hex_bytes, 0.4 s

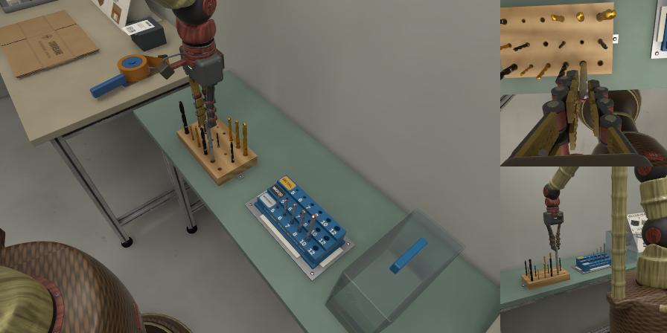R -104 522 584, 0 100 -1, 60 0 -80, 11. Camera 1576, -1 77 64, 100 1 0

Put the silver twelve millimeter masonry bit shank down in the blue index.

869B3E5B2800800800FFF
